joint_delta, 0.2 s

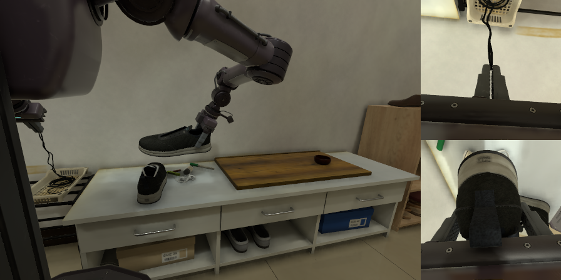R joints 24 70 -28 84 -71 7 -3, 487 -393 594, 24 42 -87, -97 0 -26, 81. L joints 89 58 -113 124 -38 -52 135, 515 184 653, 72 0 -69, 1 100 0, 3. Torso joints 470. Base. Camera -331 -235 808, 93 -25 -25, -25 -97 2

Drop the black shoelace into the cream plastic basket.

R500501501498500505499490 L460477479456562505457502 B500500500
